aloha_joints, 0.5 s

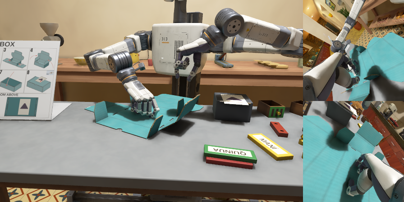R joints 73 16 -77 82 85 -61 -20, 550 78 -1, 0 -1 -100, 16 99 -1, 29, tips 15 16 107, 16 77 107, 6 43 74, -10 41 66, -21 39 59. L joints 89 69 -77 115 119 -62 -47, 466 193 151, 18 -13 -98, -6 99 -14, 16, tips 15 -25 125, 16 -68 126, 6 -43 74, -10 -40 66, -21 -39 60. Torso joints 579. Base. Camera 1151 445 287, -83 -46 -31, -49 87 1
[1.561, 1.204, -1.341, 2.005, 2.071, -1.076, -0.815, 0.17, 0.015, -0.025, 0.125, 0.016, -0.068, 0.126, 0.006, -0.043, 0.074, -0.010, -0.040, 0.066, -0.021, -0.039, 0.060, 1.278, 0.282, -1.340, 1.434, 1.476, -1.073, -0.347, 0.30, 0.015, 0.016, 0.107, 0.016, 0.077, 0.107, 0.006, 0.043, 0.074, -0.010, 0.041, 0.066, -0.021, 0.039, 0.059, 0.579, 0.000, 0.000, 0.000]

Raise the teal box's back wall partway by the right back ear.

[1.485, 1.206, -1.355, 1.977, 2.072, -1.049, -0.924, 0.16, 0.015, -0.025, 0.125, 0.015, -0.069, 0.126, 0.006, -0.043, 0.074, -0.010, -0.040, 0.066, -0.021, -0.039, 0.060, 1.266, 0.255, -1.357, 1.412, 1.422, -1.044, -0.266, 0.31, 0.016, 0.016, 0.107, 0.016, 0.078, 0.108, 0.006, 0.044, 0.074, -0.010, 0.041, 0.066, -0.021, 0.039, 0.060, 0.578, 0.000, 0.000, 0.000]
